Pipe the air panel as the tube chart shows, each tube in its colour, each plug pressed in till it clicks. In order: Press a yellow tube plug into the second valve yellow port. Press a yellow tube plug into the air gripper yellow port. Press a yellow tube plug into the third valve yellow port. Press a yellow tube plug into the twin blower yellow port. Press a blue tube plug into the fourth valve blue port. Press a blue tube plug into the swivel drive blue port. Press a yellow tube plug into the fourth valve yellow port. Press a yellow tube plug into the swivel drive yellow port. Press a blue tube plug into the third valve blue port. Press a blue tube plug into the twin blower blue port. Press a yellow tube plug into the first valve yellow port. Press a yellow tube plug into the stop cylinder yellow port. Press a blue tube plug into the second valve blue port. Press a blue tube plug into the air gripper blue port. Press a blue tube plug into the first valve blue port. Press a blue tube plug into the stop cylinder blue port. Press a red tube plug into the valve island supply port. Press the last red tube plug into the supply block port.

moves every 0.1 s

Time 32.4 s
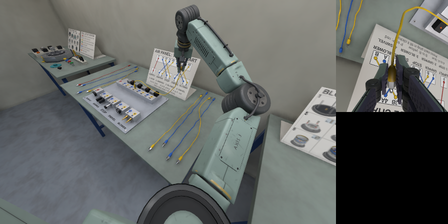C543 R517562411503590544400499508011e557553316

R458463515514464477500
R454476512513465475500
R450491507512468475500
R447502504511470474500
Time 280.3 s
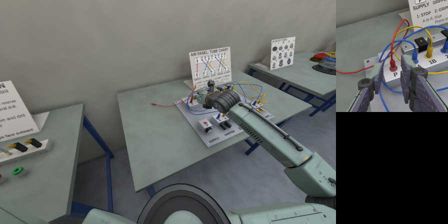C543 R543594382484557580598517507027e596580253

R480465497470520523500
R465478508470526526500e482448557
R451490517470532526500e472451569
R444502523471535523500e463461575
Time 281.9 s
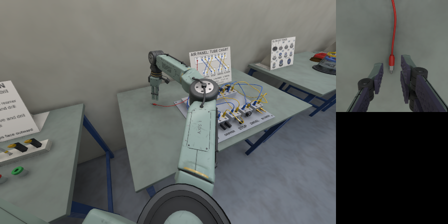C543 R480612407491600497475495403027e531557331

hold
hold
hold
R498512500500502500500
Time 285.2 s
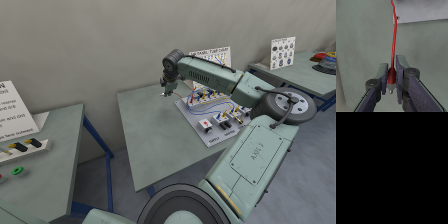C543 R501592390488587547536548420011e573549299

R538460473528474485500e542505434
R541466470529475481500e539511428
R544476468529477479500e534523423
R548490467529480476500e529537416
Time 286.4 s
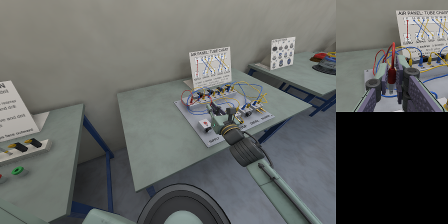C543 R553591352486510599599500514011e583593204

R503538498501500498500
R500531501
R500523502
R500515501
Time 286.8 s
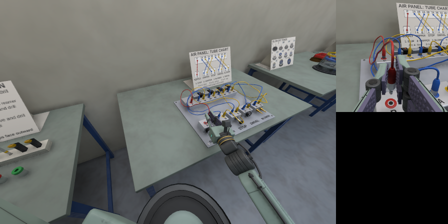C543 R554604351486509599599498514011e580603202

R500508501
R500504500500500500500
hold
hold
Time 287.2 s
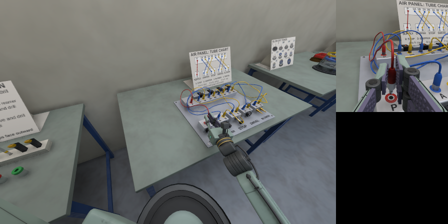C543 R553606351486509599599498514011e579605202

hold
R500501501
R500503500
R500505500
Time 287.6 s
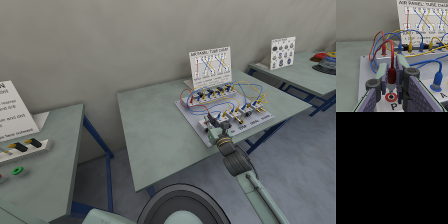C543 R553607351486509599599498514011e579605202

R500506500
R500506500
R501506500
R500506500
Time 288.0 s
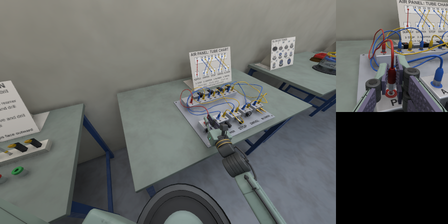C543 R554610352486508599599498514011e578607202

R500507500
R500507500
R500507499
R500509500
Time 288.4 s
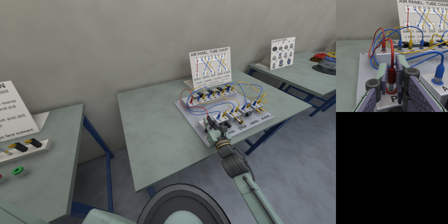C543 R553611352486507599599497514011e577609202

R500510500
R500510500498500500500
R500511500
R500513500
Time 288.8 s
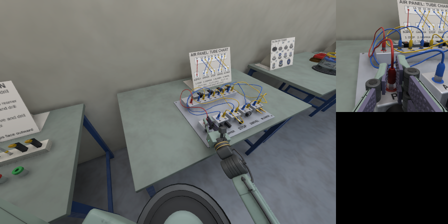C543 R553612352486505599599496514011e576611202

R500500501498500500500
hold
hold
R500500500
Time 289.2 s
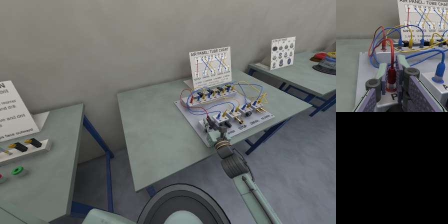C543 R553612352486507599599496514011e577610202

hold
hold
R500497500498500501500
hold
hold
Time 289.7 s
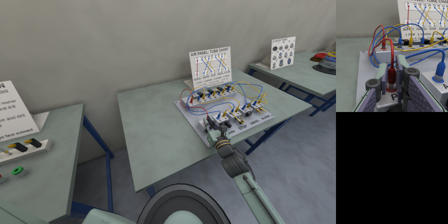C543 R553612351486510599599498514011e578607202

R500497499
hold
hold
R500498499
R500499499501500500514
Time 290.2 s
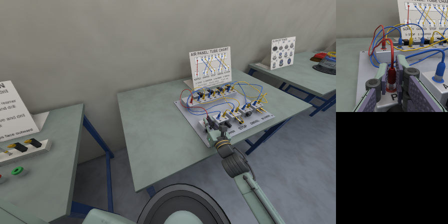C543 R553612351486509599599498514011e578607202

R500499499501500500511
hold
hold
R500501500
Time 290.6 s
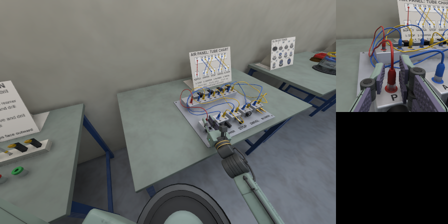C543 R553612351486508599599497514022e578608202

R500499498
R501496495499500500500
R501491492496500499500
R502485491492500499500
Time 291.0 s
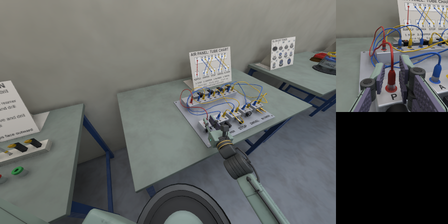C543 R554609349486513598599497514022e579603200

R504478493487500498500
R505475496486500498500e513416507
R503482498490500499500e506449505
Re500497501
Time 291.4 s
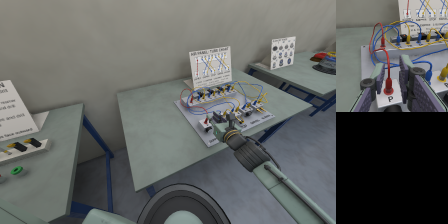C543 R555600347487529595599498514022e583574201

R500499500e499520499
R501498501500500500504e500518499
R504481506497500499500e504477508
R508464511493500498500e503430516
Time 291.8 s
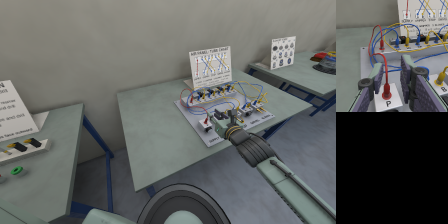C543 R556595349487532594599498515026e584575202

R508457514494500499500
R506460515e493441516
R505468513500500500500e495466511
R505479509e496480507
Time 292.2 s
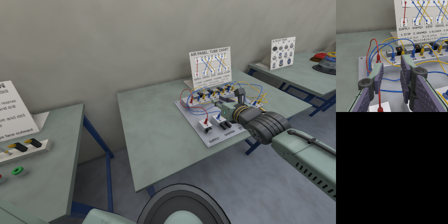C543 R559580355487536592599498515026e582548209

R503489505
hold
hold
hold
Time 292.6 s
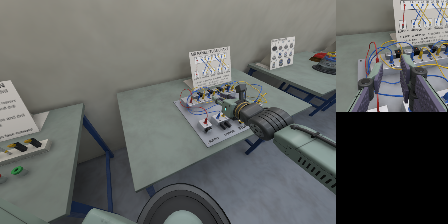C543 R559578355487536593599497515026e581545210

hold
hold
hold
hold
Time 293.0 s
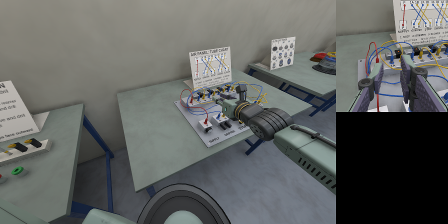C543 R560578355487536593599497515026e581545210

hold
hold
hold
